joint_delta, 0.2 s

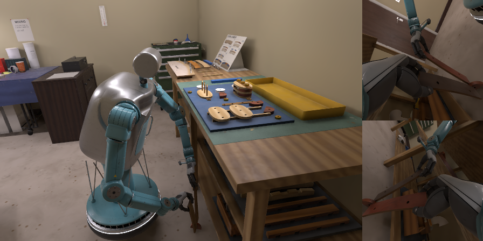R joints 11 20 -26 78 117 -25 -145, 435 -112 312, 51 21 -83, 25 89 38, 38, tips 16 21 124, 21 80 125, 4 67 124. L joints 61 31 -104 68 30 25 -15, 462 59 316, 37 -38 -85, 7 92 -38, 37, tips 16 -19 125, 22 -78 125, 5 -64 122. Torso joints 15. Base. Camera 525 -1039 1266, -11 90 -41, 99 10 -5

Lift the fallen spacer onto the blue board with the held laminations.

R498497506499506492493485t506530491i499473493m500498499 L499501500499500507501485t507472493i499525494m500501500 B497500500
